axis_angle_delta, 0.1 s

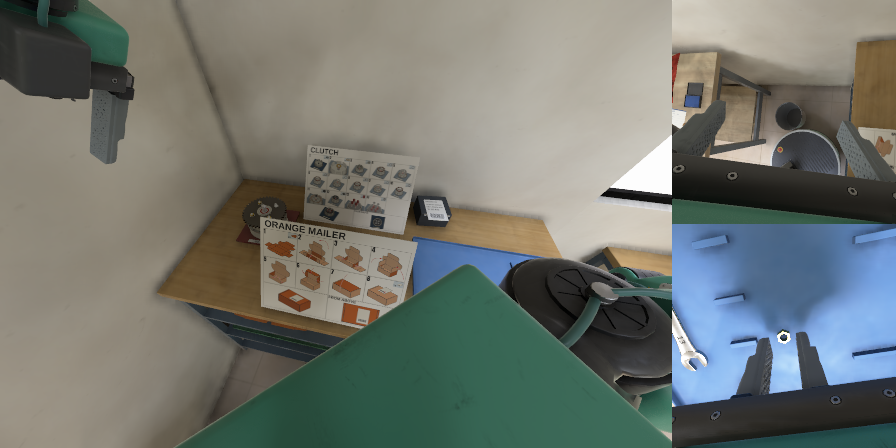R -17 -735 42, 0 0 -100, 75 -67 0, 24. L 379 99 619, 10 59 -80, 64 -66 -40, 110. Base. Head -30 49. Camera 119 -42 716, 57 -33 -75, -50 -87 0

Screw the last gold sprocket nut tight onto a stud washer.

right position: -0.1 -0.1 -0.7
left position: 0.0 0.0 0.0
head: 0.1 0.0
